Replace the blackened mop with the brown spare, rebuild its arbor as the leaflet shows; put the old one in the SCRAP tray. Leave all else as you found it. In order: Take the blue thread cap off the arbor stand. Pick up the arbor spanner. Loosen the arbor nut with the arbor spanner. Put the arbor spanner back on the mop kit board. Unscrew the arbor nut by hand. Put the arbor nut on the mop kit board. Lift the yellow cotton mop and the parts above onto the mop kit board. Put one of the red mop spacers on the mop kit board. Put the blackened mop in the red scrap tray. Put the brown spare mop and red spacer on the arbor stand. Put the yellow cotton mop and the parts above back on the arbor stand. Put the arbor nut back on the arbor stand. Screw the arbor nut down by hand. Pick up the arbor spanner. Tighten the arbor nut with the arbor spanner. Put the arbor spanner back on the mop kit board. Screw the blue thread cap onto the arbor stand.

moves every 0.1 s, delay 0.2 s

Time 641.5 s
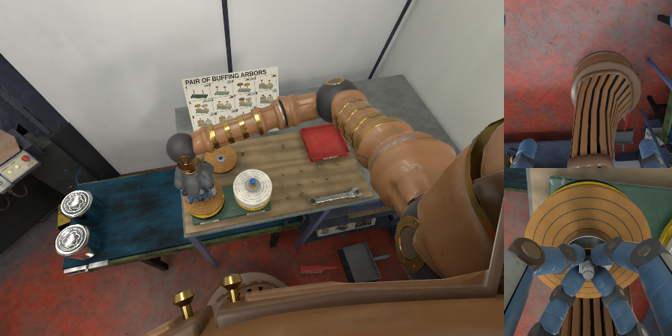C560 R456707342501600500593499463016t500482678i518500678m500518678r482501678e555612362 L347658168500600500421500561195t500610679i610500679m500390679r390500679e344598270 E483560

R501498499500450500500
R501498499500450500500
R501498499499450500500e490478507
R501498499499449500500
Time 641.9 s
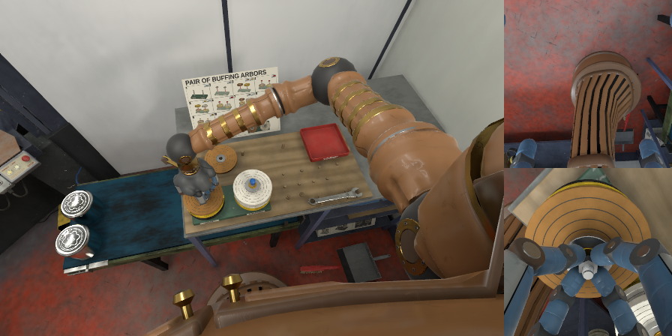C560 R456707342501600500592499539016t500482678i518500678m499518678r482501678e550602366 L347658168500600500421500561195t500610679i610500679m500390679r390500679e344599270 E483560

R501498499499450501500
R501498499500451501500
R501498499500451500500e488482503
R501498499500452500500m502492496r507498497
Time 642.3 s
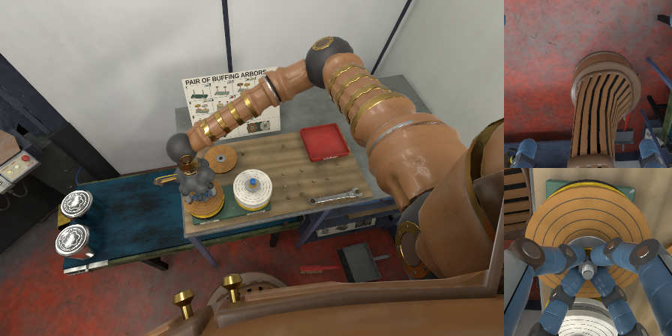C560 R456707342500600500539500592016t500482678i517500678m499518678r482501678e546591369 L347658168500600500421500561195t500610679i610500679m500390679r390500679e344598270 E483560

R501498500500452500500
R501498500500452500500
R501498499500452500500e490485501
R501498499500452500500
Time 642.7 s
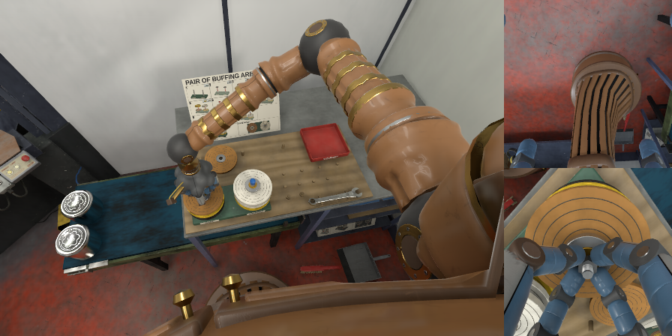C560 R456707342500600501466499594016t500482678i517500678m499518677r482500678e541583370 L347658168500600500421500561195t500610679i610500679m500390679r390500679e344598270 E483560

R501499499500452500500
R501498499500452500500
R501498499500465500500
R501499500500485500500
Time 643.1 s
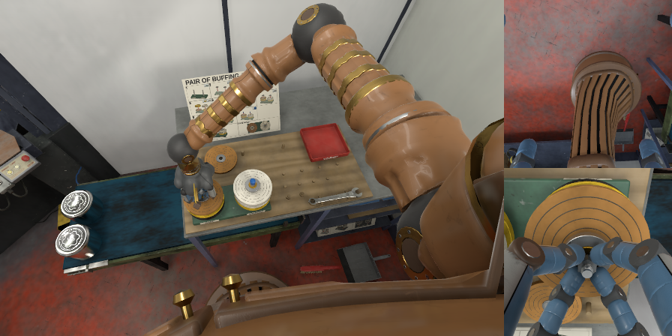C560 R456707342500600501411499546016t500482679i517499678m500517677r482500678e536576371 L347658168500600500421500561195t500610679i610500679m500390679r390500679e344598270 E483560

Rt499506497i496502498m502494497r507500496
hold
Rt499506497r506500496
R501499499500501500500t500503499i498501499m501497499r503499499
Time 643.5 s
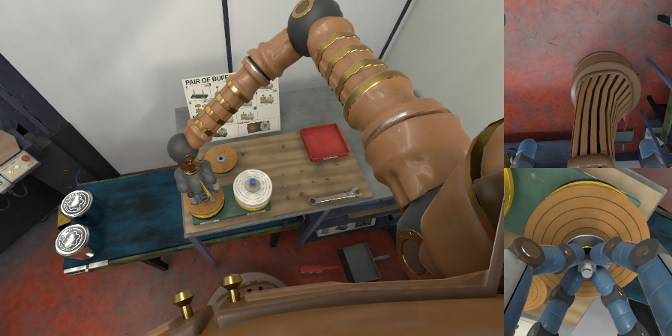C560 R456707342500600500401500515016t500481679i518499678m500517677r482500678e534573371 L347658168500600500421500561195t500610679i610500679m500390679r390500679e344598270 E483560

R501498499500503500500t500499500i500499500m499500500r500499500
R501498499500516500500i501500500m500501500r499500500e504508500
R501499499500533500500t500498500i502500500m500502500r498500500
R502500499500544500500t500498500i502501500m500503500r498500500
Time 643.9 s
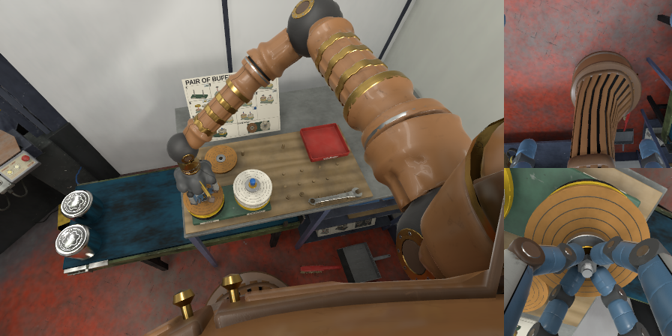C560 R456707342500600500402500518017t500481679i518499678m500518678r482500678e534573371 L347658168500600500421500561195t500610679i610500679m500390679r390500679e344598270 E483560

R502500500500548500500t500497500i503501500m500503500r498499500
R502499499500549500500
R501499499500549500500r498499500
R501500499500549500500i502500500m500502501r498500500e511520498
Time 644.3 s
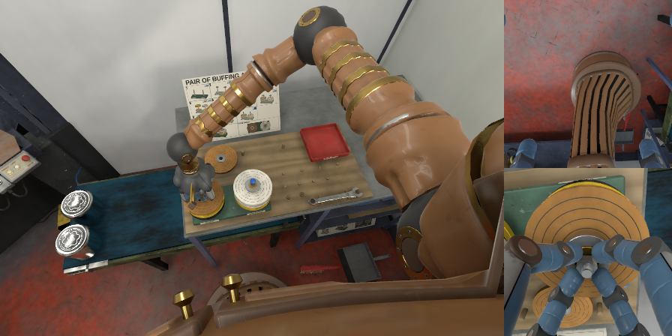C560 R456707342500600500430500571022t500478679i521499678m500520678r479500678e538579371 L347658168500600500421500561195t500610679i610500679m500390679r390500679e344598270 E483560

R501499500501549500500m500502501
R502500499501549500500m500502501
R502500499500549500500i501501501m500502501
R502499500500549500500e511523495
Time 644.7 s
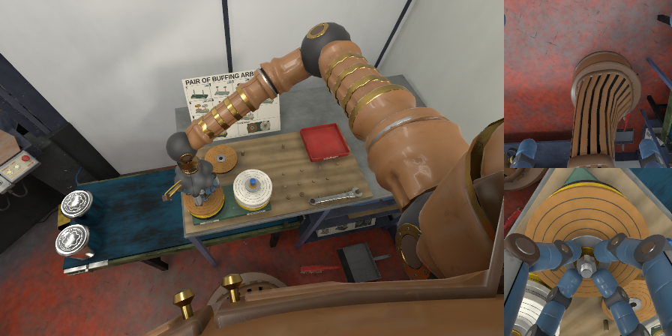C560 R456706342501600500507500600026t500477679i523499678m500522678r477500678e544588370 L347658168500600500421500561195t500610679i610500679m500390679r390500679e344598270 E483560

R502499499501549500500
R501500499501549500500
R501500499501549500500
R501499499501549500500
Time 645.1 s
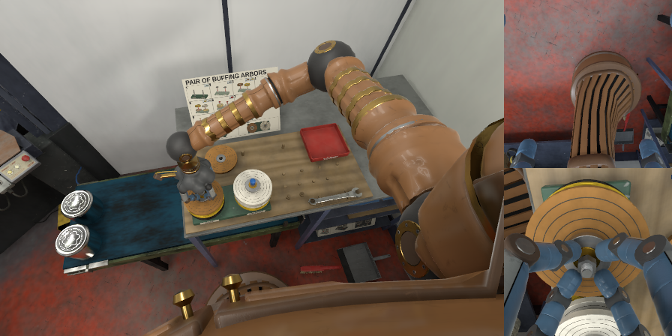C560 R456707342501600500574500567027t500477679i524500679m500523679r477500678e549598368 L347658168500600500421500561195t500610679i610500679m500390679r390500679e344599270 E483560

R501499499500549501500e510525491
R502500499500550501500
R502500499501551500500
R501499500501552499500e506528487
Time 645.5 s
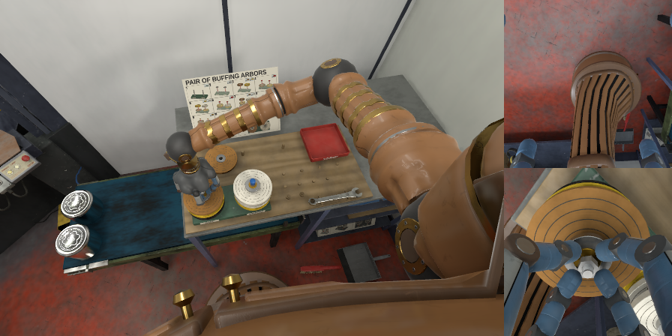C560 R456706342500600499600500507027t500477679i524500679m500524679r477500678e553605365 L347658168500600500421500561195t500610679i610500679m500390679r390500679e344599270 E483560

R501500499500551500500
R501500499500551500500
R501500499501551500500
R501500499501551500500
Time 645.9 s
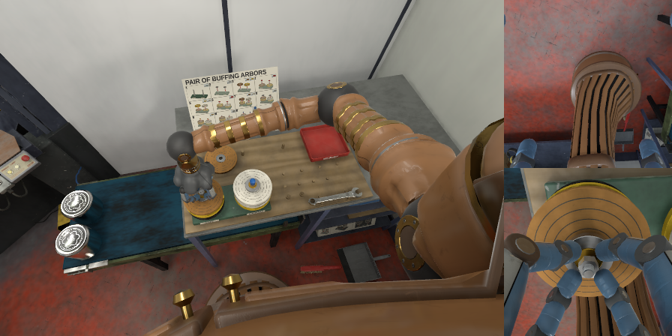C560 R456706342500600499575500434027t500477679i524500679m500524679r477500678e558618359 L347658168500600500421500561195t500610679i610500679m500390679r390500679e344598270 E483560

R502499499500552500500e502530479
R502499499500552499500
R502500499500553499500
R501500500501554500500
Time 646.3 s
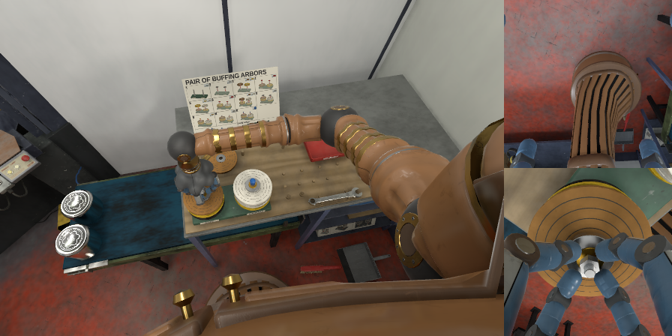C560 R456706342499600499505499400027t500477679i524500679m500524679r477500678e560630351 L347658168500600500421500561195t500610679i610500679m500390679r390500679e344598270 E483560

R501500500501553500500
R501500499501537499500
R501500499501515499500
hold
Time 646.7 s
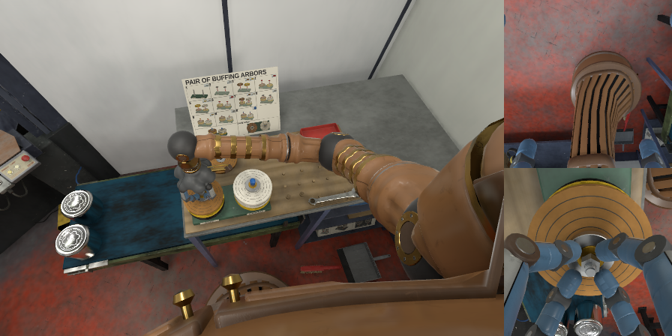C560 R456706343499600500430499428027t500477679i524500679m500524679r477500678e561643340 L347658168500600500421500561195t500610679i610500679m500390679r390500679e344598270 E483560

hold
R502500499500498501500t500502500i498500500m500499500
R502499499500497501500t500505500i494500500m500495500r504500501
R502499499500493500500t500505500
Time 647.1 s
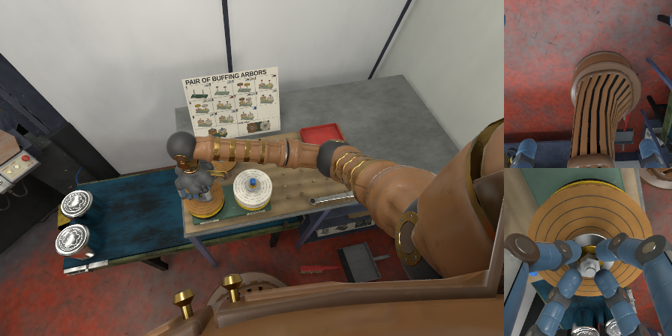C560 R456706343500600500421500439027t500477679i524500679m500524679r477500678e560645338 L347658168500600500421500561195t500610679i610500679m500390679r390500679e344598270 E483560

R501499499500486500500t500505500i495500499m500495500r505500500
R501499500500469500500t500501499i496500498m500498499r503500498e498485515
R501499500500453500500t500504497i492500495m500494496r506500496
R501499500500448500500t500506496i490500494m501491494r508500495
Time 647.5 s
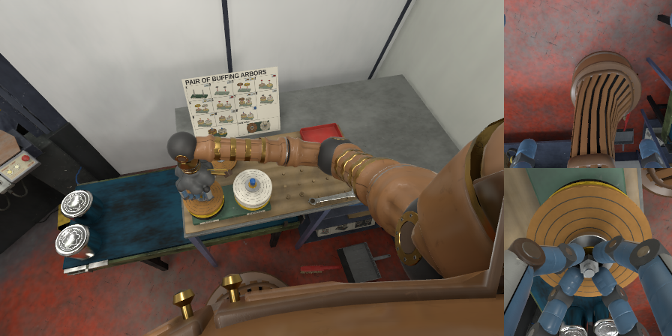C560 R456706343500600500429500429018t500482679i520500680m500520679r480500679e560643340 L347658168500600500421500561195t500610679i610500679m500390679r390500679e344598270 E483560

R501499500500447500500t500507496i490499494m502489494r508500495
R501498500499447500500t500508495i487499493m502487492r510500494
R502498500499448501500
R502498500499448501500m503486493
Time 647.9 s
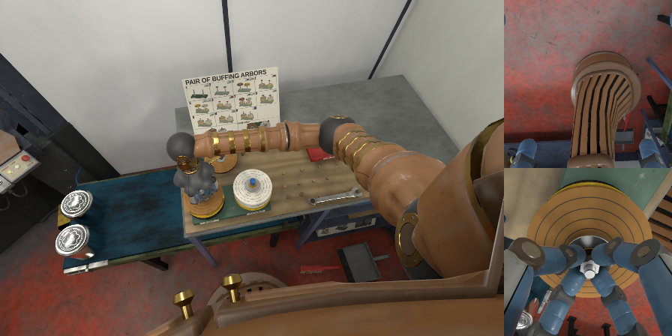C560 R456707342500600500498500400016t500483678i518501678m499519678r483500677e560631351 L347658168500600500421500561195t500610679i610500679m500390679r390500679e344598270 E483560

R502498500500448500500t500507496m503487493
R502498500500448500500e491474514
R502498500500449501500
R502498501499450501500
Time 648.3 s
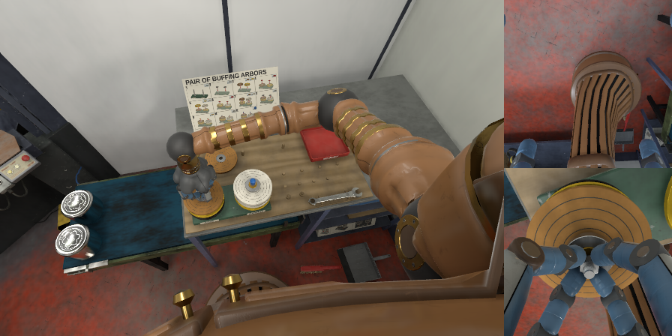C560 R456707342501600500570500429016t500483677i517500678m498518678r483500676e557617360 L347658168500600500421500561195t500610679i610500679m500390679r390500679e344598270 E483560

R502498501500450500500
R501498501500450500500
R501498501500450500500i489501494m504487493r511500494
R501498501500450500500e490479507
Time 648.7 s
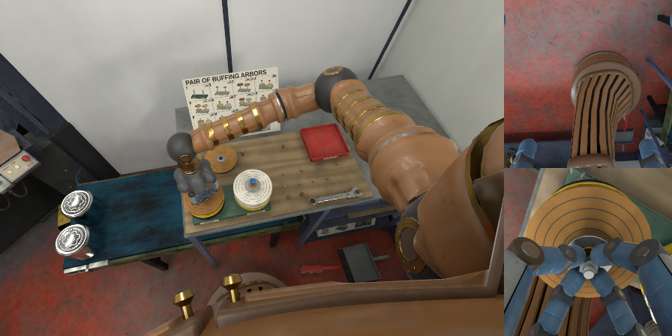C560 R456707342500600500600500499016t500483677i517500678m498518678r483500677e553606365 L347658168500600500421500561195t500610679i610500679m500390679r390500679e344599270 E483560

R501498501500450500500
R501499501499450500500
R501499502499450500500
R501498501500451501500
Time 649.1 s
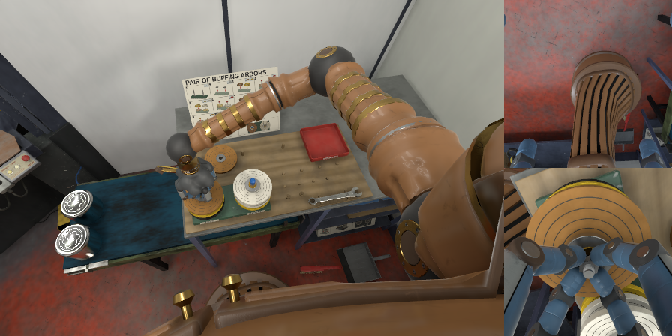C560 R456707342501600500572499569016t500483677i517500678m498518678r483500677e548596368 L347658168500600500421500561195t500610679i610500679m500390679r390500679e344598270 E483560

R501499501500452501500t499509496i489501495m505489494
R501499501500452500500
R500499501500452500500e488486501
R500499501500452500500
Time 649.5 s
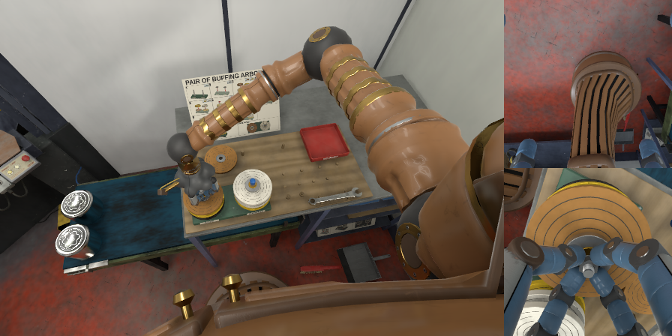C560 R456707342500600500504500600016t500482678i517500678m499517677r483500676e543587370 L347658168500600500421500561195t500610679i610500679m500390679r390500679e344598270 E483560

R500499500500453501500
R500499500500455501500
R500494500500470500500t499509495i488503493r510498495
R500489500
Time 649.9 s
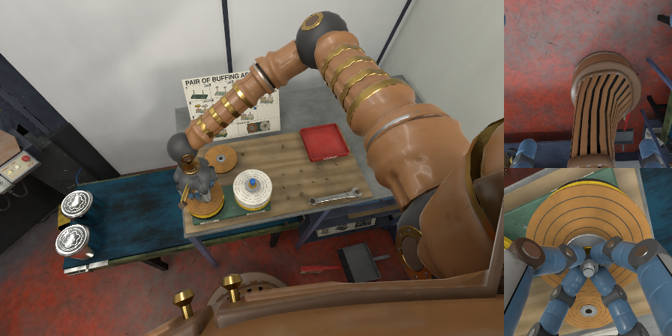C560 R456707342500600500436500577015t500482678i518499679m500517677r484500676e539580371 L347658168500600500421500561195t500610679i610500679m500390679r390500679e344599270 E483560

R500487500
R501487500
R501491499
R500495499
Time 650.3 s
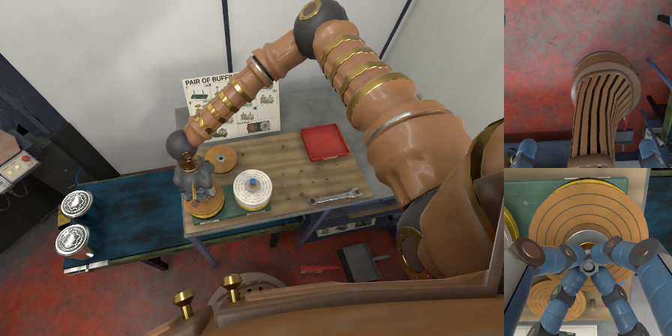C560 R456703342500600500418500557015t500482678i518499678m501517677r484500676e538574371 L347658168500600500421500561195t500610679i610500679m500390679r390500679e344599270 E483560

R501498499t499506497i491504496m502493497r505497498
R501499499500500500500
Rr505497497
R502499499m502492496
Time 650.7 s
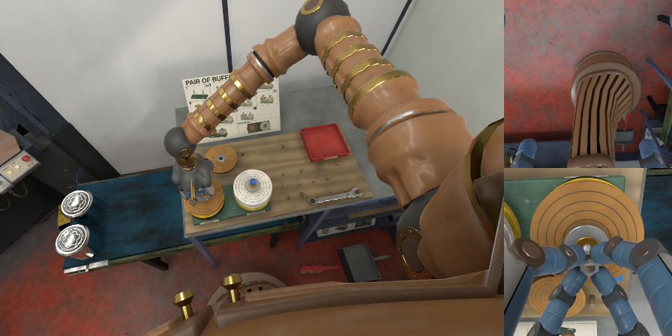C560 R456701342500600500418500558016t500483678i519500679m500518678r484500677e538573371 L347658168500600500421500561195t500610679i610500679m500390679r390500679e344599270 E483560

hold
hold
R501494499
R501489499
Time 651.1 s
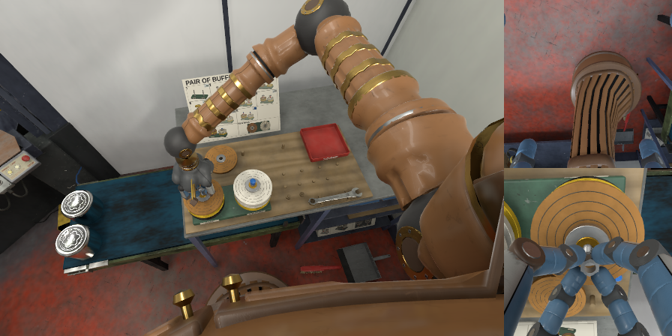C560 R456701342500600500418500558016t500483678i519500679m500519678r484500676e538573371 L347658168500600500421500561195t500610679i610500679m500390679r390500679e344599270 E483560

R502485500
R503483500500501500500
R506480500500508500500
R511480500500515500500
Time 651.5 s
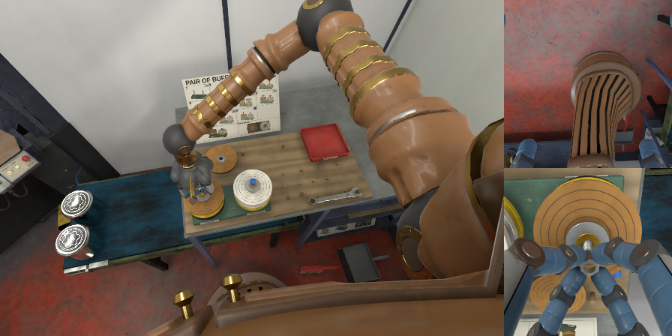C560 R456697342500600500418500558016t500483678i519500679m500519678r484500676e539570372 L347658168500600500421500561195t500610679i610500679m500390679r390500679e344599270 E483560

R515487500500521500500i490502495m502491495r506498497
R518495501500526500500t500507496i489502494m502489494r507498496
R522499502500533500500t500508496i487502493m503488493r509498495e524508502
R526501503500539500500m503487493e528513501
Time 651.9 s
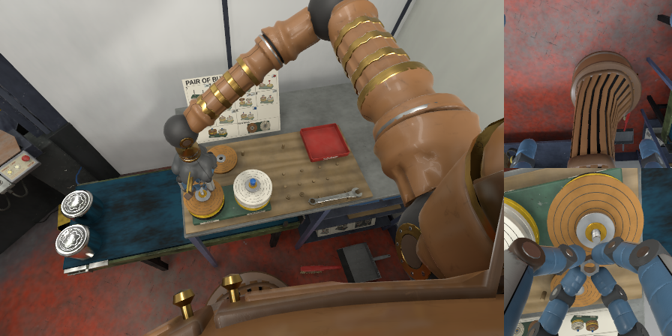C560 R460690343500600501432500573016t500483678i519500679m500518678r484500676e544565373 L347658168500600500421500561195t500610679i610500679m500390679r390500679e344599270 E483560

R528502502500542500500
R529502502500543500500t500508495m503488493
R529503502500543500500
R528502502500543500500
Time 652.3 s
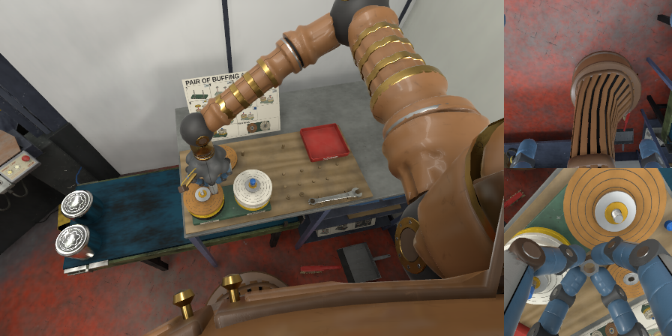C560 R470690344500600500483500598015t500483678i518500679m500518678r484500676e557569373 L347658168500600500421500561195t500610679i610500679m500390679r390500679e344599270 E483560

R528502503500543500500
R529502503500542499500
R529502502500543499500e534520491
R528502502500543500500e537521489
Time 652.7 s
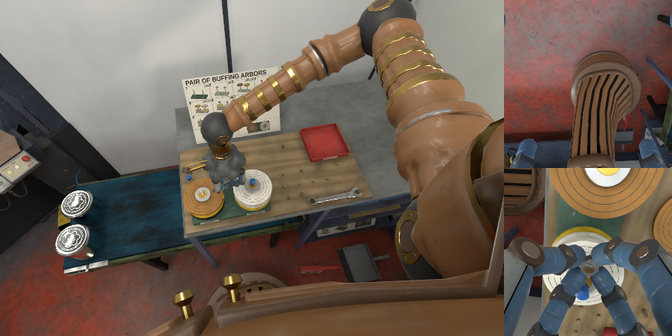C560 R482691346500600500547500588015t500483678i518500679m500518678r484500676e572575372 L347658168500600500421500561195t500610679i610500679m500390679r390500679e344599270 E483560

R528503503501543500500
R528502502501542500500
R528502502500542500500
R528502502500543499500
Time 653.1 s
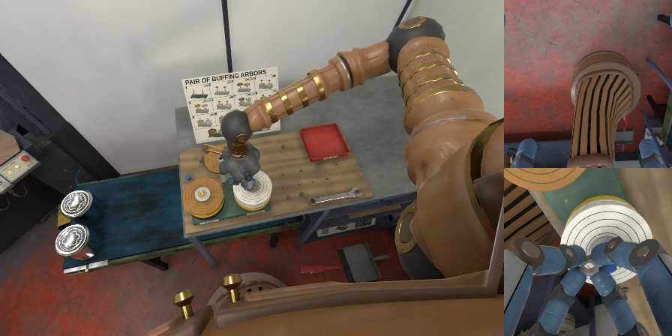C560 R494692347500600500592500540015t500483678i518500679m500518678r484500676e588582367 L347658168500600500421500561195t500610679i610500679m500390679r390500679e344598270 E483560

R529503502500543499500
R529503503500543500500e536523475
R528502502500543500500i486503492r509497495
R528502502501543499500
